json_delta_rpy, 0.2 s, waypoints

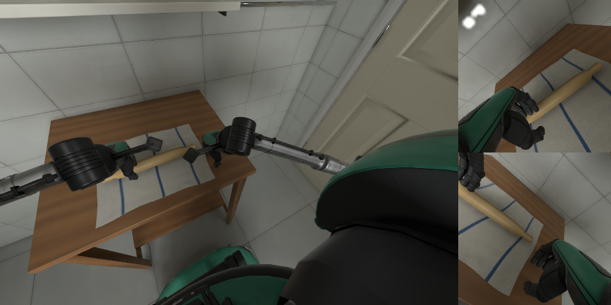R 415 -167 47, -1 0 -100, 100 0 -1, 36, tips 15 22 124, 21 72 125, 4 73 125, -12 73 122, -28 75 109. L 461 58 68, 2 -1 -100, -100 1 -2, 30, tips 16 -26 124, 21 -70 125, 4 -72 125, -13 -73 122, -28 -75 109. Base. Camera 139 -40 476, 50 -35 -79, -48 -87 8

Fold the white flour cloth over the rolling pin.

{"right": {"position": {"x": -5.4, "y": 31.5, "z": -6.3}, "thumb": {"thumb_x": -0.2, "thumb_y": -0.3, "thumb_z": 0.0}, "index": {"index_x": 0.0, "index_y": -0.1, "index_z": -0.2}, "middle": {"middle_x": 0.0, "middle_y": 0.1, "middle_z": -0.2}, "ring": {"ring_x": 0.0, "ring_y": 0.5, "ring_z": 0.0}, "little": {"little_x": 0.1, "little_y": -0.2, "little_z": 0.0}}, "left": {"position": {"x": -29.7, "y": 33.5, "z": -8.3}, "rotation": {"roll": 0.5, "pitch": 0.8, "yaw": 0.4}, "grip": 0.33, "thumb": {"thumb_x": -1.0, "thumb_y": 4.0, "thumb_z": 1.0}, "index": {"index_x": 0.0, "index_y": -2.0, "index_z": 1.0}, "middle": {"middle_x": 0.0, "middle_y": -1.0, "middle_z": 1.0}, "ring": {"ring_x": 0.0, "ring_y": -0.3, "ring_z": 0.0}, "little": {"little_x": 0.1, "little_y": 0.3, "little_z": 0.0}}, "base": {"forward": -0.1, "left": 0.0, "turn_left": 0.0}}
